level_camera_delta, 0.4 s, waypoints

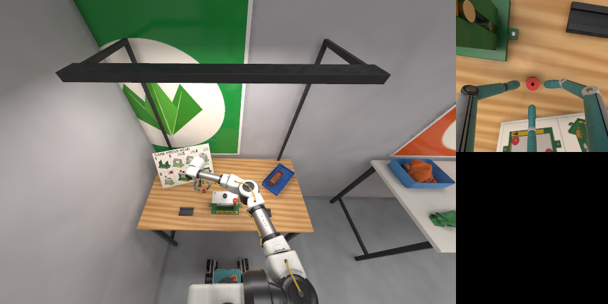R -188 1045 554, 0 100 -1, -92 1 40, 52, tips 0 -33 199, 28 16 199, -28 16 199. Base. Camera 1118, 0 76 65, 100 0 0

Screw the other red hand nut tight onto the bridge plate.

R499511501501492500500t500500500i499500500m500500500 B500500500
